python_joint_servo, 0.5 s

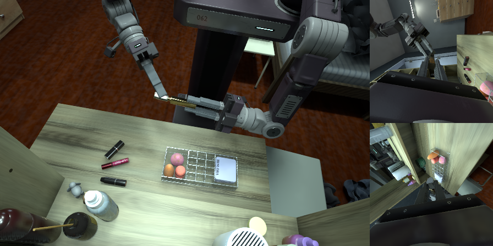R joints 39 52 133 99 60 -78, 422 -195 201, 62 60 -51, -56 -11 -82, 19. L joints -6 93 75 97 96 79, 429 -109 183, 0 -99 13, 39 -12 -91, 19. Torso joints 721. Camera 808 -117 652, -55 1 -83, -14 99 10
right.servo_j([0.688, 0.909, 2.319, 1.733, 1.053, -1.357])
right.gripper.move(0.019)
left.servo_j([-0.098, 1.625, 1.304, 1.696, 1.677, 1.384])
left.gripper.move(0.019)
torso.move(0.721)

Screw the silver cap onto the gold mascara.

right.servo_j([0.600, 0.787, 2.266, 1.596, 0.876, -0.924])
right.gripper.move(0.001)
left.servo_j([-0.107, 1.622, 1.306, 1.705, 1.677, 0.336])
left.gripper.move(0.016)
